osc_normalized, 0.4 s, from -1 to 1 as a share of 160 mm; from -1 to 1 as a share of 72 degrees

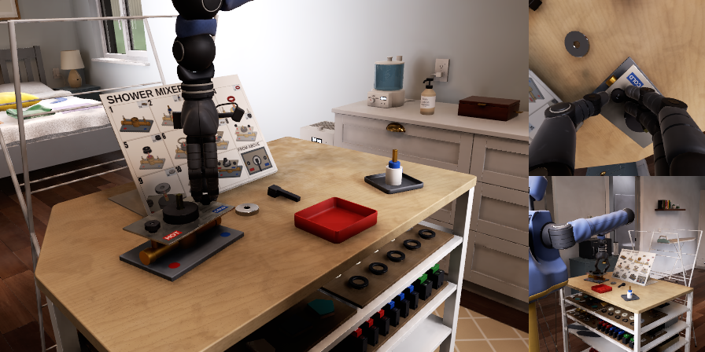R 783 38 103, -1 2 -100, -62 78 2, 25, tips 0 -24 177, 15 23 178, -15 23 178. Camera 233 694 420, 50 -80 -33, -85 -52 -4

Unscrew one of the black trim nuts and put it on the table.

[-0.013, -0.002, -0.003, 0.005, -0.004, -0.584, 0.67, 0.000, 0.000, 0.000, 0.000, 0.000, 0.000, 0.000, 0.000, 0.000]
